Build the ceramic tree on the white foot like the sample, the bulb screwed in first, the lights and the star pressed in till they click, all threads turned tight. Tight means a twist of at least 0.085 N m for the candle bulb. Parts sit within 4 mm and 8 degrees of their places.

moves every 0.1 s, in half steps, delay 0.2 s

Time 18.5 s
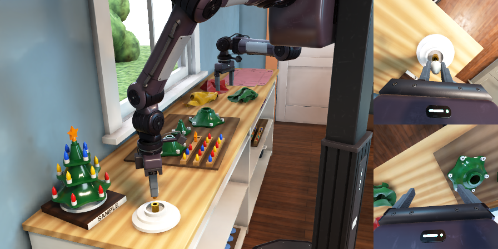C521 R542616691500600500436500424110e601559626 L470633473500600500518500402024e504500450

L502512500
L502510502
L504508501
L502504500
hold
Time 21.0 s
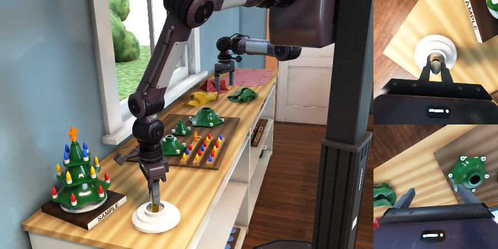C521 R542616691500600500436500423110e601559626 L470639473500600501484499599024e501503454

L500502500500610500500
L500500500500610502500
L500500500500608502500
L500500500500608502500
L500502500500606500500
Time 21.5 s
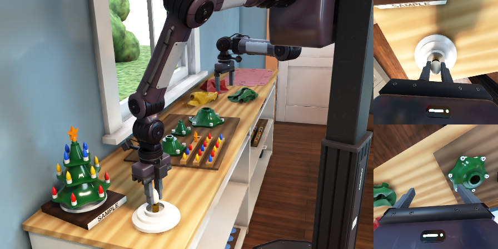C521 R542616691500600500436500423110e601559626 L470639473500600501578500563024e501503454

L500500500500586500500
L500500500500560502510
L502500500500532502500
hold
hold
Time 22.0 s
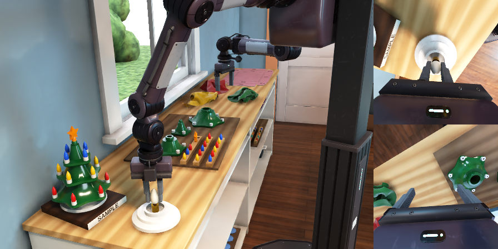C521 R542616691500600500436500423110e601559626 L469639473500600500600500493024e501503454

L502498502500500500500
hold
hold
hold
L502496500500484500500
L504494501500464500500
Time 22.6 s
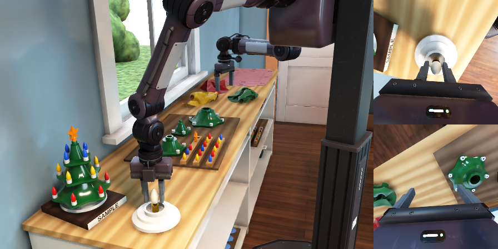C521 R542616691500600500436500424110e601559626 L469639473500600500599500488034e501503454

L504496501500434500500
L504498499500406500500
L502498500500394500500
L502498500500392500500
L502498500500390500500
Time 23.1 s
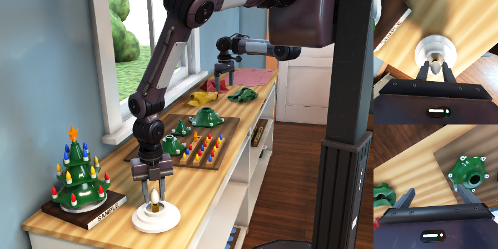C521 R542616691500600500436500423110e601559626 L470639473500600501593500536034e501503453

L502498500500390500500
L502498502500392500500
L504498499500392500500
L504498499500390500500
L502498500500390500500
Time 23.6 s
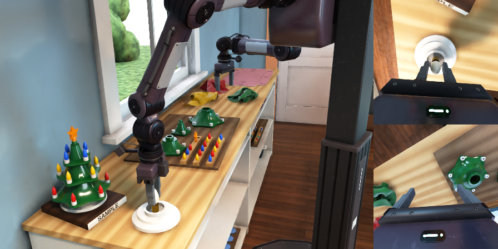C521 R542616691500600500436500423110e601559626 L469639473500600501516499599034e501503453

L502498502500392500500
L502498500500392500500
L502498500500392500500
L502498500500392500500
L502498502500390500500
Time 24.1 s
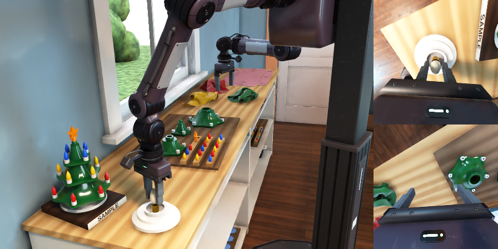C521 R542616691500600500436500424110e601559626 L470639473500600500423500563034e502503453

L502498502500390500500
L504498499500392500500
L504498499502392500500
L502498500502392500500
L502498500500392500500
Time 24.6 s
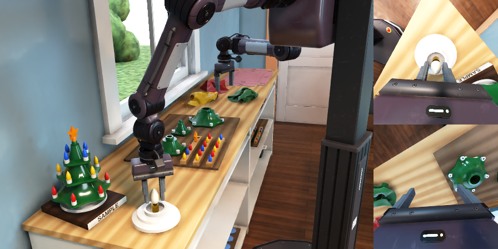C521 R542616691500600500436500424110e601559626 L470638473500600500406500465034e502503453

L502498502500390500500
L502498502500390500500
L502498500500392500500
L504498499500398500500
L502498500500430500500
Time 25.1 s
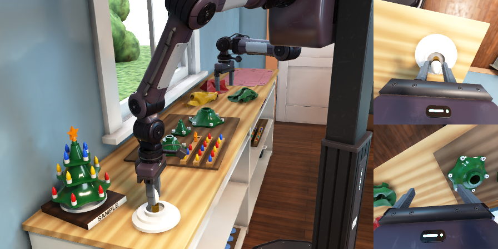C521 R542616691500600500436500423110e601559626 L469638473500600500484500401034e502503453

L504498499500466500500
L502498500502486500500
L502498500
hold
L502498502500502500486
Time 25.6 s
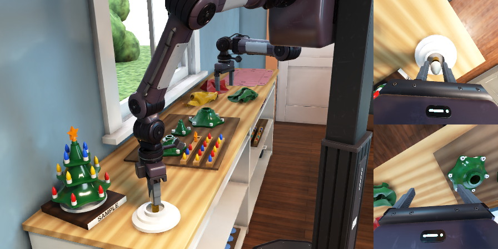C521 R542616691500600500436500424110e601559626 L469638473500600501539500408034e502503453

hold
hold
hold
hold
hold
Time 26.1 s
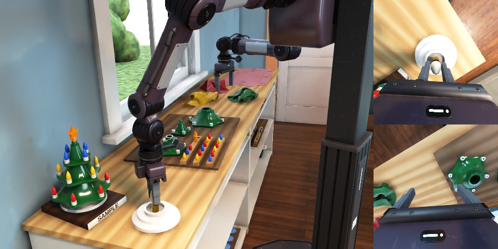C521 R542616691500600500436500423110e601559626 L470638473500600500538500408024e502503453

L502498502500500500496
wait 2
L502498502500532502500
L502498502500566502500
L502498502500588500500
L502498502500602500500
L502498502500608502500
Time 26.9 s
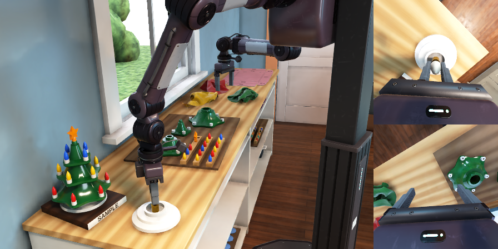C521 R542616691500600500436500423110e601559626 L470639473500600500514500401024e502503453

L502498502500610502500
L502498502500610500500
L502498502500608500500
L502498502500608502500
L502498502500610502500
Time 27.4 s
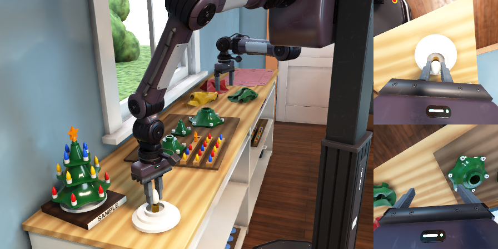C521 R542616691500600500436500423110e601559626 L469639473500600500423500436024e502504453

L502498502500610500500
L502498502500608500500
L502498502500608502500
L502498502500608502500
L502498502500610500500
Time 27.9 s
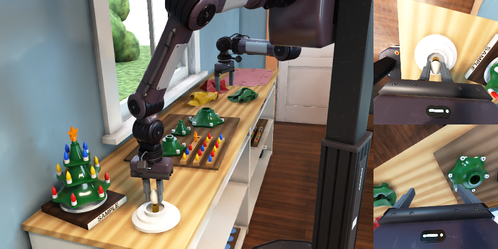C521 R542616691500600500436500424110e601559626 L469639473500600500410500543024e502504453

L502498502500610500500
L502498502502608500500
L502498502502608500500
L502498502500610502500
L502498502500610502500
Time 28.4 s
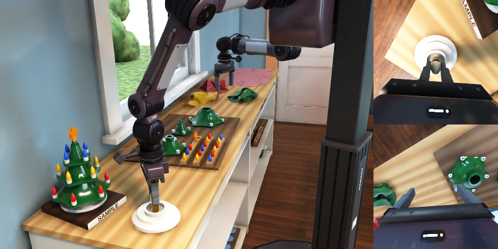C521 R542616691500600500436500424110e601559626 L469639473500600500482500598024e502504453

L502500502500608500500
L502500502500606500500
L502498502502596500500
L502498502500578500510
L502498502500544500500
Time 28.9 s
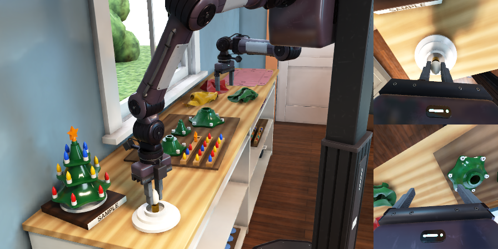C521 R542616691500600500436500423110e601559626 L469639473500600500576500565024e502504453

hold
hold
hold
L504498497500500500500
hold
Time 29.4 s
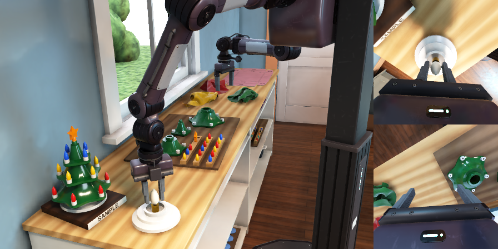C521 R542616691500600500436500424110e601559626 L469639474500600500594500534034e502504453

hold
hold
hold
L504498499500484500500
L504498497500464500500
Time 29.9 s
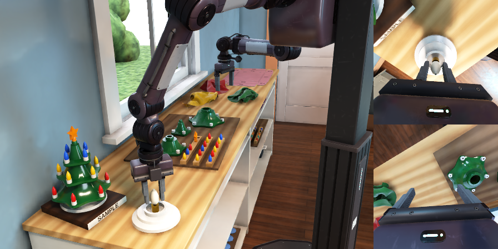C521 R542616691500600500436500424110e601559626 L469639473500600500594500534034e502504453

L504498497500434500500
L502498500500406500500
L502498500500394500500
L502498500500390500500
L502498500500390500500
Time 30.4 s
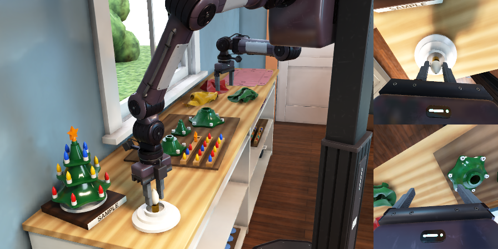C521 R542616691500600500436500423110e601559626 L470639473500600501559499580034e502504453

L502498502500392500500
L504498499498392500500
L502498500498392500500
L502498502500392500500
L504498501500390500500
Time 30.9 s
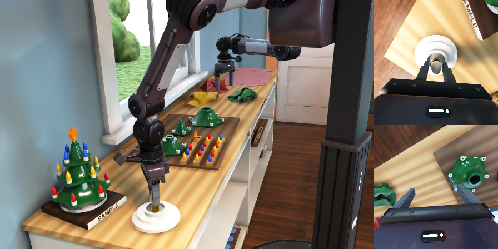C521 R542616691500600500436500423110e601559626 L470639473500600500460500592034e502504452

L502498500500390500500
L502498500500392500500
L502498500500392500500
L504498499500392500500
L504498499500392500500
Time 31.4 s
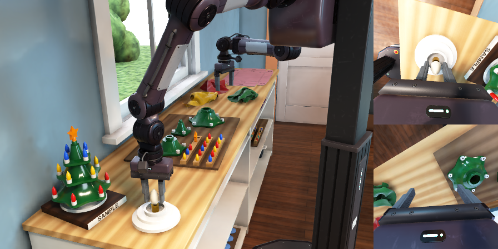C521 R542616691500600500436500424110e601559626 L470639473500600500401500512034e502504452

L502498502500390500500
L502498502500390500500
L502498500500392500500
L502498500500392500500
L502498500500392500500
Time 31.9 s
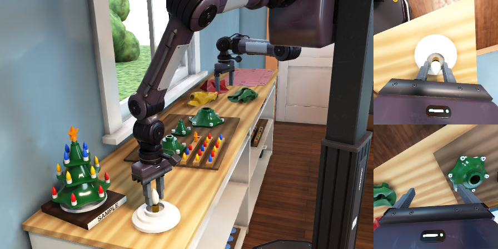C521 R542616691500600500436500423110e601559626 L470639473500600500449500414034e502504452

L504498499500392500500
L504498499500398500500
L502498502500432500500
L502498502500468500500
hold
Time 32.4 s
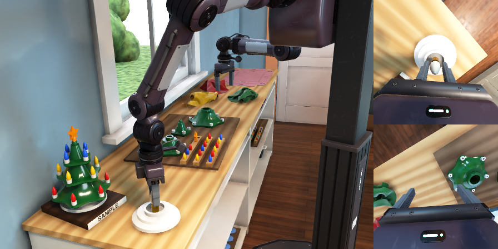C521 R542616691500600500436500424110e601559626 L470639473500600500536500407034e503504452

L502498500
L502498500500500502486
hold
hold
hold
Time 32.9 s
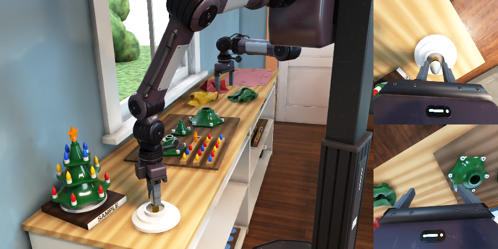C521 R542616691500600500436500424110e601559626 L470639473500600500541500409034e503504452

hold
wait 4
L504498499500510500500
L504498499500526500500
L504498499500558500500
L504498499500590500500
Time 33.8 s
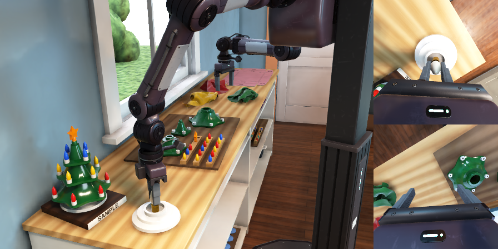C521 R542616691500600500436500424110e601559626 L470639473500600500535501406024e503504452

L504498499500606500500
L504498499500610500500
L504498499498608500500
L504498499498608500500
L504498499500610500500
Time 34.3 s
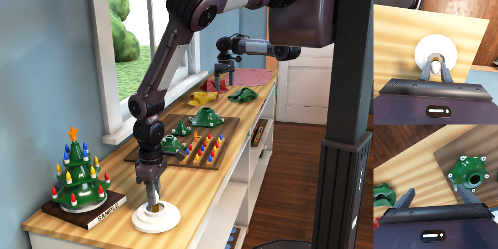C521 R542616691500600500436500424110e601559626 L470639473500600501458501409024e503504452

L504498499500610500500
L504498499500608500500
L504498499500608500500
L504498499500610502500
L504498499500610502500
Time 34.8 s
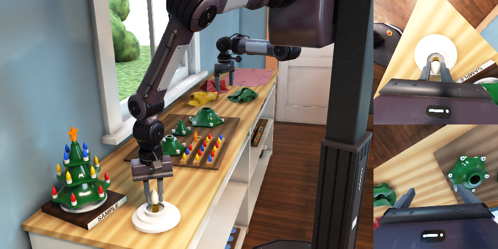C521 R542616691500600500436500424110e601559626 L469639473500600500400500490024e503505452

L504498499500608500500
L504498499500608500500
L504500499500610502500
L504500499500610502500
L504500499500608500500
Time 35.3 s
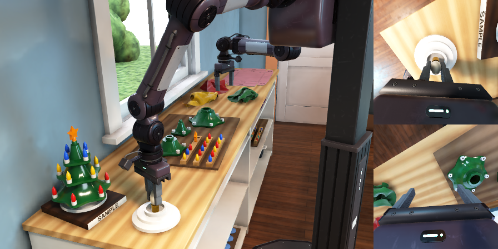C521 R542616691500600500436500424110e601559626 L469639473500600500442500581024e503505452

L504500499500608500500
L504500499500610500500
L504500499500610500500
L504500499500608502500
L504500499500602502500
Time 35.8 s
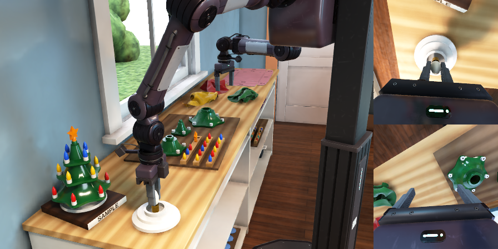C521 R542616691500600500436500424110e601559626 L469639473500600500551500586024e502505452

L504500497500572500500
L504498497500538500510
L504498497500516500500
hold
hold
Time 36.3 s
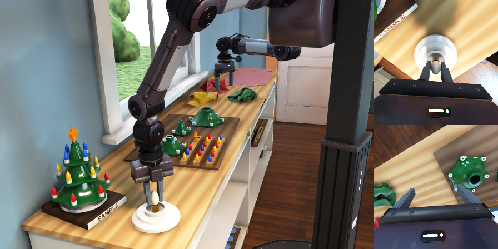C521 R542616691500600500436500424110e601559626 L469639473500600501593500536024e503505452

L502498502
hold
hold
hold
L500498502500484500500
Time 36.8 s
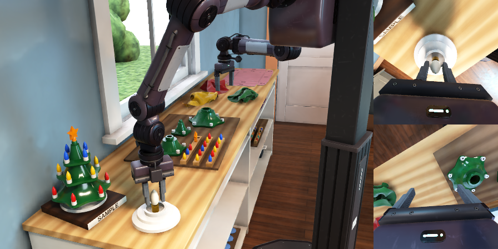C521 R542616691500600500436500423110e601559626 L470640473500600501594500535034e503505452

L499498504500464500500
L501498504500432500500
L502496502498406500500
L502496500498394500500
L502498500500392500500
